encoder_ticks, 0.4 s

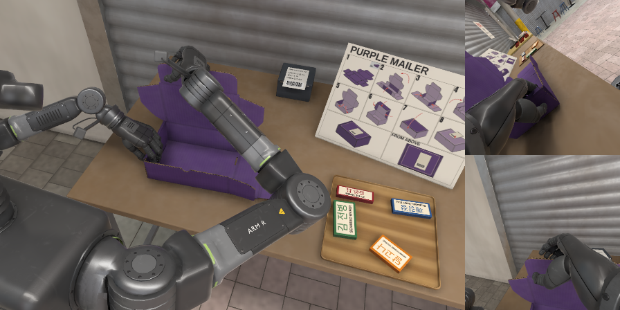R joints 79 34 -61 106 42 -50 86, 584 11 1079, 25 73 -63, 94 -4 34, 40, tips 15 19 124, 21 74 125, 4 74 125, -12 75 121, -26 85 108. L joints 58 38 -57 95 95 -65 -47, 465 65 828, 0 -19 -98, -2 98 -19, 2, tips 16 -51 120, 22 -69 125, 4 -68 125, -13 -66 121, -28 -69 109. Torso joints 237. Base. Camera -135 -420 1651, 64 23 -74, 35 -94 1
2952,2431,1350,3254,2527,1477,3022,40,15,19,124,21,74,125,4,74,125,-12,75,121,-26,85,108,2710,2479,1398,3134,3134,1312,1514,2,16,-51,120,22,-69,125,4,-68,125,-13,-66,121,-28,-69,109,237,0,0,2048

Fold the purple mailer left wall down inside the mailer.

2950,2431,1351,3254,2524,1477,3025,40,15,19,125,21,74,125,4,75,125,-12,75,121,-27,81,109,2687,2487,1419,3128,3166,1328,1476,0,17,-72,108,21,-49,118,5,-56,120,-12,-59,118,-28,-69,109,237,0,0,2048
